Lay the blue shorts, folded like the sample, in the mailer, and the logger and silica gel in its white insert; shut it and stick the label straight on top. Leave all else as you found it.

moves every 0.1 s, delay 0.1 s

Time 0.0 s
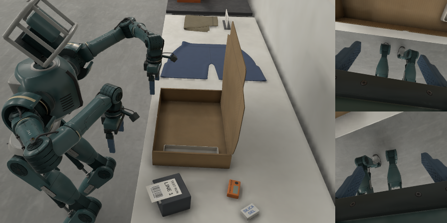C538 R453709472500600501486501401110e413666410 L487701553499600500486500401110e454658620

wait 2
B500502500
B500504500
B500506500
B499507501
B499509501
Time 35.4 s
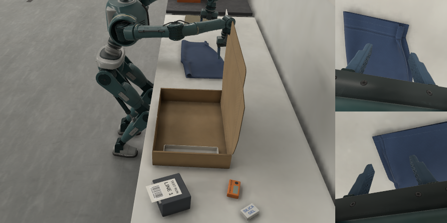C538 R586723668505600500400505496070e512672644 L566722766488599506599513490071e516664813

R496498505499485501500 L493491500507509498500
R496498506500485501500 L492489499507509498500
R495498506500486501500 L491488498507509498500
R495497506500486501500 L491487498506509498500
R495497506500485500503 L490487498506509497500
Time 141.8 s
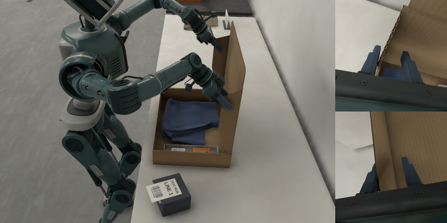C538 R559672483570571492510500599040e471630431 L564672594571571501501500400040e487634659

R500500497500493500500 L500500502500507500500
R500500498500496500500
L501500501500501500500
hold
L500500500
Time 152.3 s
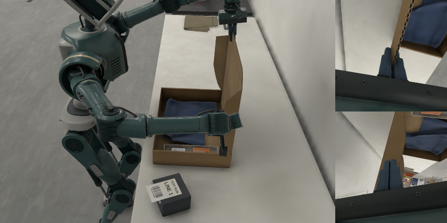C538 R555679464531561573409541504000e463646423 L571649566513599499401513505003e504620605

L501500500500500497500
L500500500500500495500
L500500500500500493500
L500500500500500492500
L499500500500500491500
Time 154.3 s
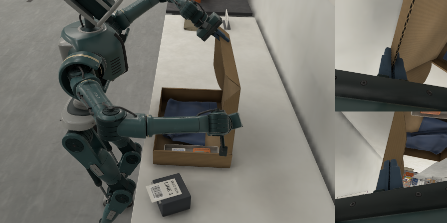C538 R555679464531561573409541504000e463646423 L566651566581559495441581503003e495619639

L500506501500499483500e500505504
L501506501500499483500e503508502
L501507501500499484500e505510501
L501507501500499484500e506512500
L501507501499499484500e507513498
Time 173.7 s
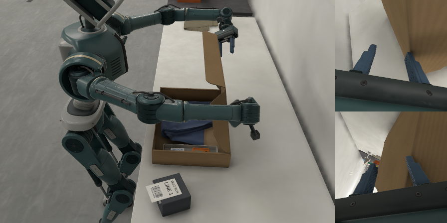C538 R566680485503558582424554465056e489648445 L571680593495558418428555543056e499652647

R496501504500499499500 L496502496500501499500
R495501504500498499500 L495502496501502499500
R495502504499498499500 L494502496
R494502504499498499500e494496494 L493502496500501499500
R493502504e494496493 L492503496500502499500
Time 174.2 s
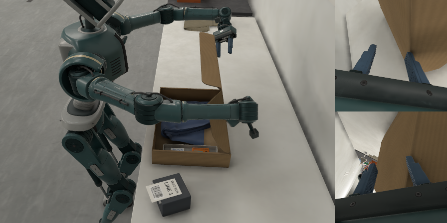C538 R563681486502560580426555461056e488648443 L569680593494560420430555546056e498652648

R493503504500499500500 L492503496500502499500
R492503504500498499500 L492503496501502499500
R492503504500498499500 L491504496
R491503504500498499500 L491504497500501499500
R491504504499499499500 L491504497500502499500
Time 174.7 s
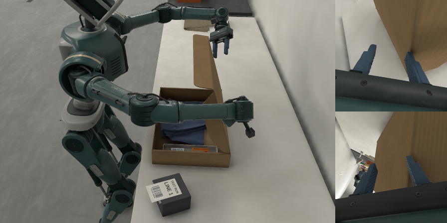C538 R559682486500561579429555457056e485646440 L564682593493561421433556550056e495652652

R491504504499499500500 L491504497
R491504504500498500500 L491504497501501500500
R491504504500498500500 L491505497501502499500
R491504504500499499500 L490505497500502499500
R490505504500499499500 L490505497500502499500
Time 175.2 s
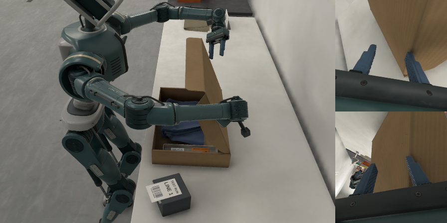C538 R554684487498563577431555453056e481646436 L559683592491563423436556553056e493652656

R491505503500498500500 L491505497
R491505503499498500500 L492505497501501499500
R491505504499498500500 L491505497501502499500
R491506503499498500500 L491506497
R492506503 L491506498500502499500
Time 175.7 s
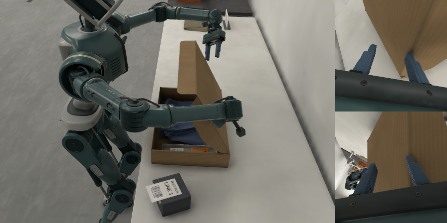C538 R549686487496565576434555449056e478646433 L555685592489565425439556557056e490653659

R492506503500499499500 L492506498501502499500
R492507503499498499500 L492507497501502499500
R493509503499498499500 L493509497
R494510503499498500500 L493510497501502500500
hold
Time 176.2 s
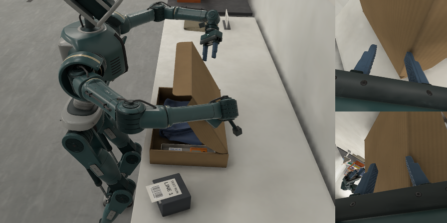C538 R546686488496566575437556447055e476646431 L551686592489566426442557559055e488653661

R497509503
L498509498
hold
hold
R499506502500499501500 L499506497501501501500
R500504502499498502500 L500504497501502502500
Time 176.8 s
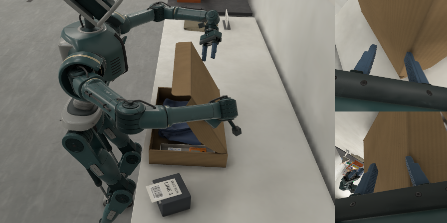C538 R545687488495567574437555446055e475646431 L550686592487567427443556560055e488653661

R501502502499497503500 L501502497501503503500e507497494
R501499502500497503503 L501499498500503503503
R502497501500497503500 L501497499500503502500
R502496501500497502506 L501497499501503502506
R501497499500498502500 L501498501501502502500
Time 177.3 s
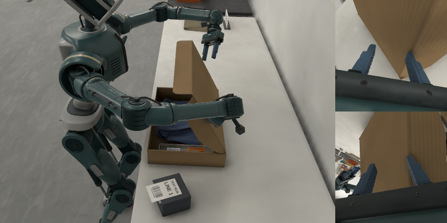C538 R546686488487567573437551441062e479646434 L551685592480567429444552565062e491652658

R499499498500498503500 L500499502501502502503
R498500497499497503500 L499499503501503503500
R497501497499497503505 L498500503500503503503
R497501497499497502500 L497501503500503502500
R496501497500498502503 L496501504501503502500
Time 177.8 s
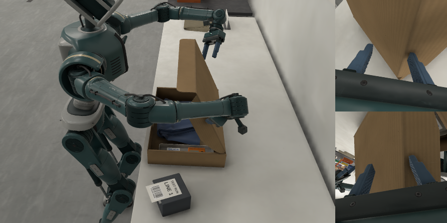C538 R545685487480567571438548438067e482646437 L551685593473567431445548568068e494652654

R495501497500498503500 L495501504501502503500
R495502496499497503503 L495502504501502503505
R495502497499497503500 L495502504501503503500
R495502497500497503503 L496502503501503503503
R495502497500497503500 L496502503501503502500
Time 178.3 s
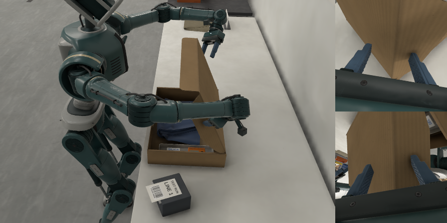C538 R542686485473567569439544434076e483646438 L548686595466567434446544572076e494652654

R495501497499497502500 L495502503501503502500
R494501497499497502500 L494502503501503503500
R494502497499497503500 L495502503500503503500
R495503497500498503500 L495502503500503503500
R495503498500498503500 L495503503501502502500
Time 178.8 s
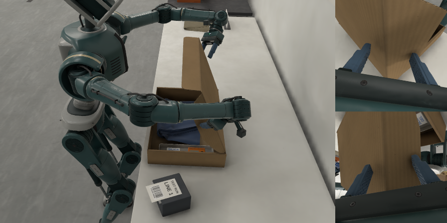C538 R540687483465566567441540430076e484646439 L545687597459566437448541575076e495652652

R495502498499497503500e503497504 L495502502501502502500
R496502499499497502500e503496504 L497502502501503502500e502497497
Re502498502 L499501501
hold
L499500500500500501500
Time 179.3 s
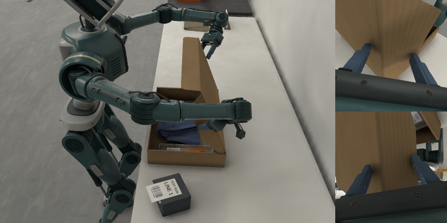C538 R538688483461565565442538427076e485646440 L544688598455565439450538578076e496652651

hold
hold
R500500501
R500500502 L500500498
R500500503 L500500497
R500500504 L500501496
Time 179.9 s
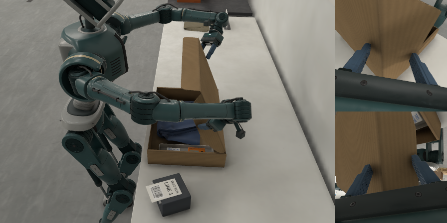C538 R538688483461565565442538427076e485646440 L544687598454565439450538578076e496652651

R500500504 L500501496
R500500504500500500504 L500500496500500500504
R500501505 L499500495
R500501506 L499500495
R500500506 L500500495
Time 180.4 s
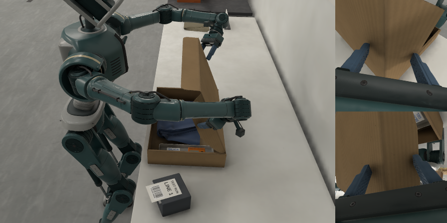C538 R538688485461565565442537427080e486646441 L543688596454565440450537578080e497652651

R500500506 L500500494
R500500506 L499501493
R500500506 L499501493
R501501506 L500500494
R501501507 L500500494
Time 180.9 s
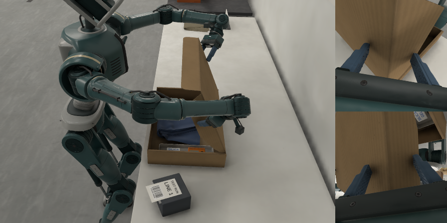C538 R538688488461565565442537427080e486646441 L543688592454565440450537578080e497652650

R500500507 L500500494
R500500507 L499501494
R500500506 L499501494
R500501506 L500501494
R500500506 L500500494
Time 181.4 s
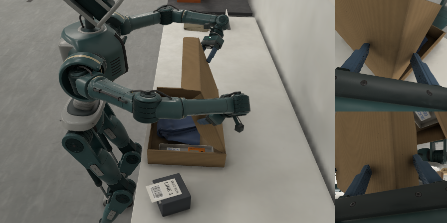C538 R538688491461565565443537427080e487646442 L543688590454565440450537578080e498653649

R500501505 L500500494
R500500505 L500500495
R500500504 L500500496
R500500504 L500501496
hold
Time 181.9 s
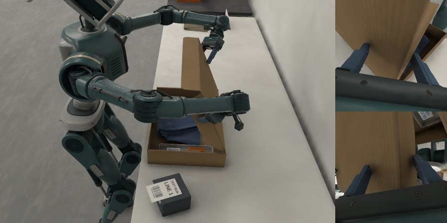C538 R538688493460565564443537427080e487646443 L543688587454565440450537578080e498653648

R500500502 L500500498
hold
L500500499
hold
hold
R499501501501500499500 L498501499500499498500
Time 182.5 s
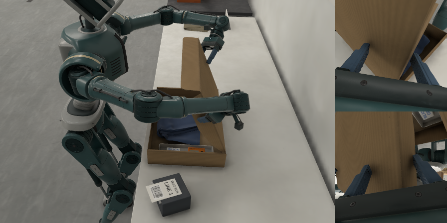C538 R538688494460565564443537427080e487646443 L543688587454565440450537578080e498653648

R497502502501500498500 L496502499499499497500e495498508
R495504501500501497500 L495503500499500497500e494498509
R493505501500501496500 L494504500499500497500e493500509
R493505500500500495500 L493505500500499495500e491502513
R493505501500500495497 L493505500500499494500e490499512
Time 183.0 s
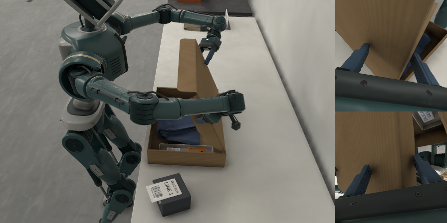C538 R536690494464567565445540427081e485645440 L540690587458567439452540578080e496652651

R492506501500500495508 L493506500499500495500
R491507500500500494500 L492507500499500495500
R491507500500500494500 L492507500500500494500
R492507500500500495500 L493506500500500494500
R492507501500499495500 L493506500499500495500
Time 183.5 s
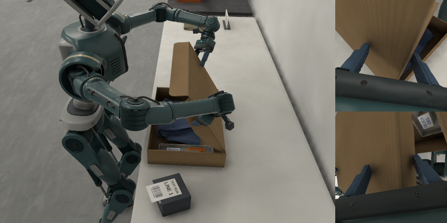C538 R531693494472571565449546427080e478645433 L536693587465572439457545578081e491653658

R492507501500499495500 L493506500499500495500
R493507501499500495500 L493506500499499495500
R493506501499500496500 L494505499499499495500
R496504501500500498500 L496503499
hold
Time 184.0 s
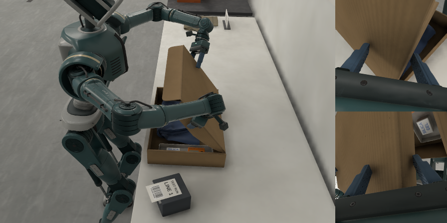C538 R528696495478574564453550427080e473646429 L532696587473574438461550577080e485654663

L500500499500500500500
hold
R499501500500500499500
R497504501500500498500 L497503500500500498500
R494506501500499496500 L495505500500500496500
R493508500500500495500 L494506500499500495500
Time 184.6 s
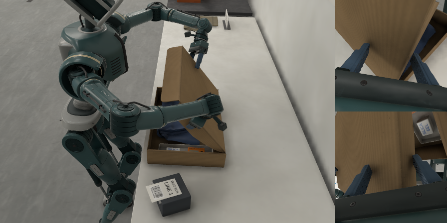C538 R527697495480574564455551427080e471646428 L531697587474575439463551578080e484654664

R493508500500500495500 L494506500499500495500
R493508500499499495500 L494507499499500495500
R493508501499499495500 L494507500499500495500
R493509501500500495500 L494508500500500494500
R493509501500500495500 L494508500500500494500
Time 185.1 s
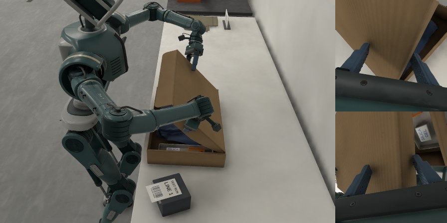C538 R523700495488576564460555427080e466648424 L528701588482576438468555577080e479655668

R493509500499500494500 L494508500499500495500
R493509501500500494500 L494508500499499495500
R493509501500499495500 L494508500499499495500
R493509500500499495500 L494508499500500495500
R494509500500500495500 L495508499500500495500
